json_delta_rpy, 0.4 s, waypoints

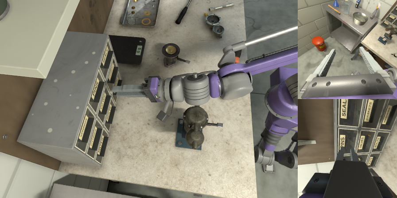R 140 -851 268, 0 -96 -27, 0 27 -96, 19. L 362 62 355, 42 -67 -62, -71 -67 24, 80. Camera 434 -681 836, -44 -11 -89, -15 99 -5

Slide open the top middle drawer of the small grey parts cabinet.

{"right": {"position": {"x": -0.2, "y": -54.2, "z": -14.5}, "rotation": {"roll": 0.1, "pitch": 0.0, "yaw": 0.0}}, "left": {"position": {"x": 0.0, "y": -0.2, "z": 0.0}}}
